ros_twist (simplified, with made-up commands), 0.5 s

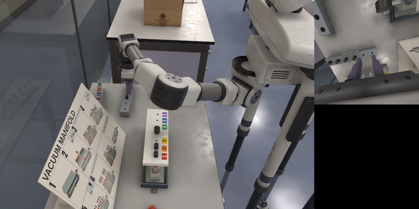R 684 -139 134, 0 0 -100, 0 100 0, 28. Base. Camera 559 793 827, 0 -77 -64, -100 -3 3

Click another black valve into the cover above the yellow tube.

twist: {linear: {x: 0.037, y: -0.099, z: -0.094}, angular: {x: 0.00, y: 0.00, z: 0.00}}
gripper: {position: 0.028}
cmd_vel: {linear: {x: 0.000, y: 0.000}, angular: {z: 0.000}}
